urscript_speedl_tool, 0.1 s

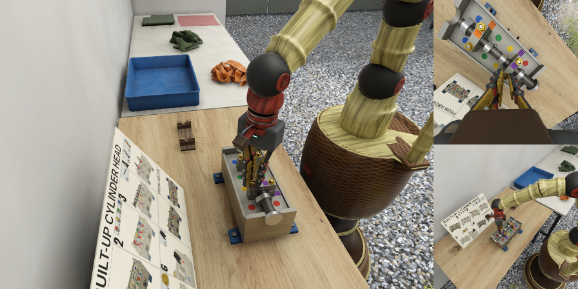R 99 497 482, 0 100 0, 82 0 -57, 12. Base. Camera 659, 1 63 78, 100 -1 0

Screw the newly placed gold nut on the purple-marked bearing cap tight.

speedl(in_tool([-0.003, -0.003, 0.001, 0.00, -0.02, -1.56]), a=5)
rq_move(203)
set_base([0.000, 0.000, 0.00])
